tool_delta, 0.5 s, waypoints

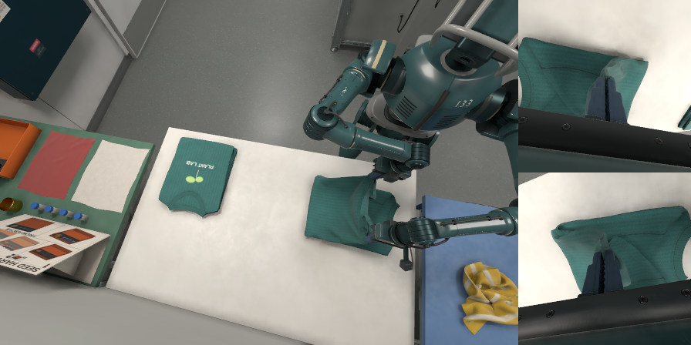R 375 898 316, -23 97 6, 94 24 -23, 3. L 324 892 87, -30 95 -1, -93 -29 22, 2. Base. Camera 1886, -6 93 35, 100 6 0

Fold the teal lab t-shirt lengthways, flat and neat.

R500519516504499500497 L498480515498498500498 B500500500
